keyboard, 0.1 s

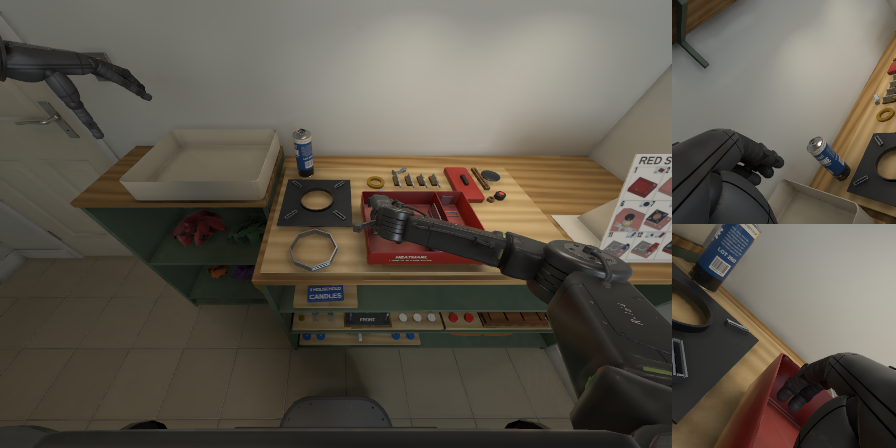R 113 492 477, -2 94 34, 0 -34 94, 65, tips 13 -2 104, 20 76 105, 6 76 105, -8 34 55, -18 33 50. L -360 155 390, 16 95 26, -50 31 -81, 81, tips 13 10 103, 18 -89 104, 3 -90 105, -11 -90 102, -24 -88 86. Base. Head 0 48. Camera 562, 0 74 67, 100 0 0

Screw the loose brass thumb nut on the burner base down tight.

R> d2 w5 x16 thumb 1 2 -1
